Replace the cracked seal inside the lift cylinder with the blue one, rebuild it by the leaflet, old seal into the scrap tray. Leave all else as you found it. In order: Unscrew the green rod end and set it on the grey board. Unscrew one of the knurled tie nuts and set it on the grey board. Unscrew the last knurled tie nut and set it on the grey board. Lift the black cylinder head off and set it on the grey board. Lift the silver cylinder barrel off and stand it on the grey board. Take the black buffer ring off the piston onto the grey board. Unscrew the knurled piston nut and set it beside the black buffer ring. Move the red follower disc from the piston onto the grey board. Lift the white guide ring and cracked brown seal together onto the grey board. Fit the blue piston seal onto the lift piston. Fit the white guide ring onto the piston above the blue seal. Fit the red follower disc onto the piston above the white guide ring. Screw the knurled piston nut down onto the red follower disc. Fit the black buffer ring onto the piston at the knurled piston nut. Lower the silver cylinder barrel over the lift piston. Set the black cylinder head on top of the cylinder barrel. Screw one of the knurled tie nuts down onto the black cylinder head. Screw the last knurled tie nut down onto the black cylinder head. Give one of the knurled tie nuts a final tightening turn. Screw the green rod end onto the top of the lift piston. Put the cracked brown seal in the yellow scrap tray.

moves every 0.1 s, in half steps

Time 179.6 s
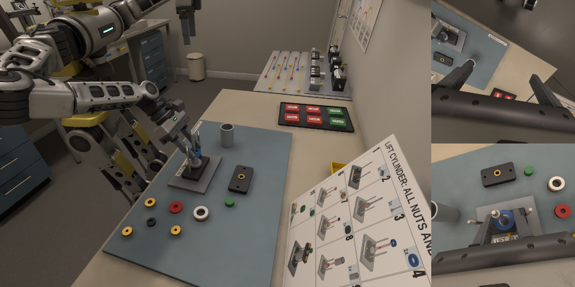C537 R484609383558579480468500405038e409540342 L479545457500600500506500600110e463507525

R500516500e507502503
R500512500
R500508500
hold
hold
hold
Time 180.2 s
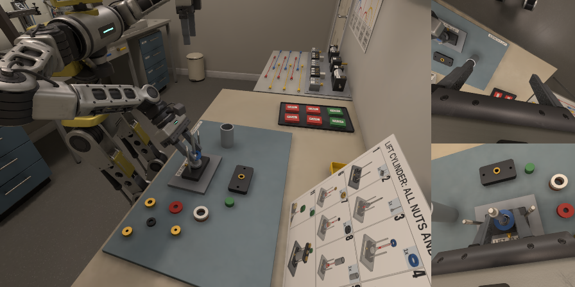C537 R484611383558579480468500405038e410540342 L479545457500600500506500600110e463507525

R500506500
R498510500
R498512500
R500510500
hold
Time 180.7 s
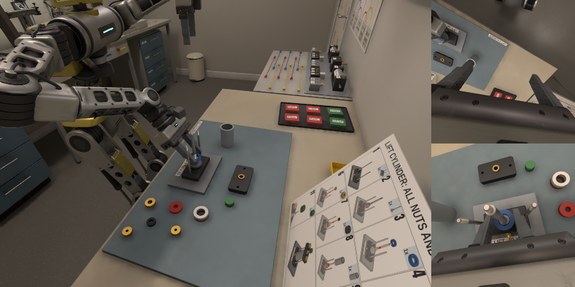C537 R484613383558579480468500405038e411541342 L479545457500600500506500600110e463507525

hold
hold
R500508500
R500514500
R500516500
R500512500
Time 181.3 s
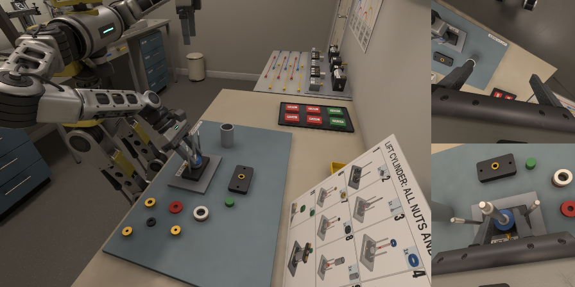C537 R484616383558579480468500405038e412542343 L479545457500600500506500600110e463507525

R500508500
hold
hold
hold
R500500500500500500510
